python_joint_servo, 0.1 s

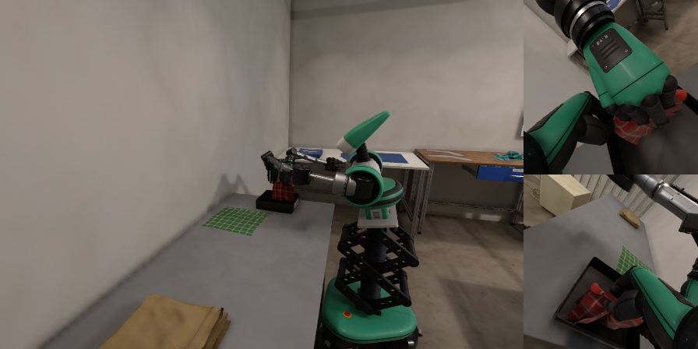R joints 83 42 -55 93 104 -83 -43, 526 -96 135, -1 5 -100, 0 100 5, 0, tips 15 40 123, 16 56 126, 3 55 124, -13 51 123, -27 51 109. L joints 108 1 -87 42 117 -71 -49, 622 -96 135, 0 3 -100, -5 100 3, 0, tips 12 -47 121, 18 -59 126, 4 -52 123, -12 -50 121, -28 -52 110. Torso joints 167. Base. Camera 42 1440 681, 38 -88 -29, -92 -40 -1
right.servo_j([1.451, 0.735, -0.959, 1.621, 1.808, -1.450, -0.746])
right.gripper.move(0.000)
right.move_thumb(0.015, 0.040, 0.123)
right.move_index(0.016, 0.056, 0.126)
right.move_middle(0.003, 0.055, 0.124)
right.move_ring(-0.013, 0.051, 0.123)
right.move_little(-0.027, 0.051, 0.109)
left.servo_j([1.878, 0.015, -1.515, 0.724, 2.040, -1.244, -0.862])
left.gripper.move(0.000)
left.move_thumb(0.012, -0.047, 0.121)
left.move_index(0.018, -0.059, 0.126)
left.move_middle(0.004, -0.052, 0.123)
left.move_ring(-0.012, -0.050, 0.121)
left.move_little(-0.028, -0.052, 0.110)
torso.move(0.167)
base.move(0.000, 0.000, 0.000)

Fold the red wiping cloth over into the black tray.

right.servo_j([1.445, 0.729, -0.999, 1.633, 1.795, -1.403, -0.742])
right.move_thumb(0.019, 0.069, 0.108)
right.move_index(0.020, 0.037, 0.117)
right.move_middle(0.004, 0.047, 0.121)
right.move_ring(-0.012, 0.050, 0.122)
left.servo_j([1.867, 0.072, -1.555, 0.797, 2.063, -1.205, -0.866])
left.move_thumb(0.019, -0.070, 0.109)
left.move_index(0.019, -0.037, 0.117)
left.move_middle(0.005, -0.047, 0.121)
torso.move(0.166)
